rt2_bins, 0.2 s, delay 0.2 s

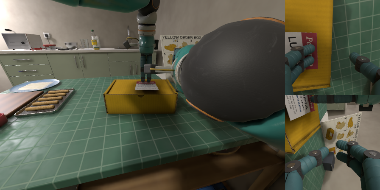R 504 -103 149, 97 -15 -20, 20 0 98, 12, tips 0 -15 145, 12 15 147, -12 14 146. L 648 -13 99, 17 1 -98, 98 -1 17, 61, tips 0 39 145, 12 -39 147, -12 -41 147. Base. Head 0 26. Camera 193 0 219, 90 0 -43, 0 -100 0

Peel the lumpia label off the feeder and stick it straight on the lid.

0 138 96 135 128 128 128 229 128 128 128 128 128 128 128 128 128 117 129 128 128 128 128 140 128 128 128 128 128 128 128 128 128 128 128 128 128 128
